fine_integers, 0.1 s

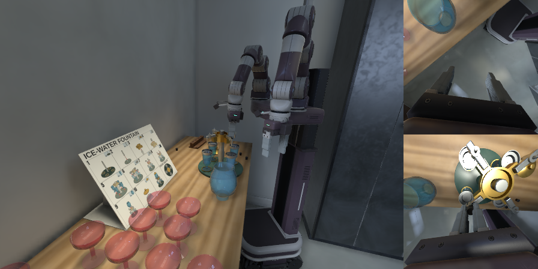R 361 177 235, 4 -6 -100, -16 -99 6, 15. L 269 435 242, 1 1 -100, -94 -34 -1, 73. Base. Camera 622 1030 507, -12 -95 -30, -99 12 1
36104,17669,23545,30697,-2429,651,1482,26859,43539,24187,-25585,18047,1,7300,0,0,0

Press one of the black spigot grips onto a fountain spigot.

36083,17690,23570,30701,-2426,646,22,26867,43561,24176,-25589,18049,-4,7300,1,-18,3
